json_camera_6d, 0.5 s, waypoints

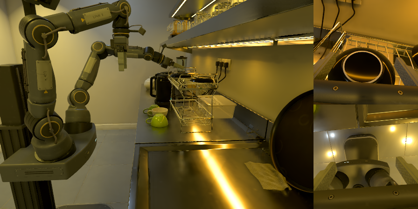R -145 -161 829, 0 96 27, 6 26 -96, 110. L 147 -255 1303, 90 31 32, 24 26 -93, 110. Camera 446, -1 -96 -27
{"right": {"position": [-0.145, -0.161, 0.829], "rotation": [0.998, -0.019, 0.054, 0.057, 0.265, -0.963], "gripper": 0.110}, "left": {"position": [0.147, -0.255, 1.303], "rotation": [0.373, -0.915, -0.156, 0.243, 0.259, -0.935], "gripper": 0.110}}

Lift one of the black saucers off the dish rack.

{"right": {"position": [-0.144, -0.161, 0.829], "rotation": [0.998, -0.019, 0.055, 0.058, 0.264, -0.963], "gripper": 0.059}, "left": {"position": [0.162, -0.231, 1.318], "rotation": [0.382, -0.912, -0.148, 0.244, 0.254, -0.936], "gripper": 0.110}}
